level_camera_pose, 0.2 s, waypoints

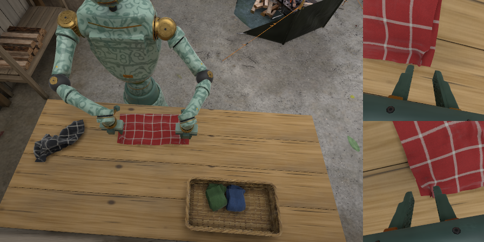R -345 1041 492, 0 100 7, 100 1 -5, 34. L 36 1041 466, 0 100 2, 100 0 -6, 34. Base. Camera 1900, 1 88 48, 100 -1 0
R414760373500600507600501495034 L509760367500600502600500494034 B500500500

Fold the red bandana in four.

R414759374500600507600501495034 L509759367499600502600501494034
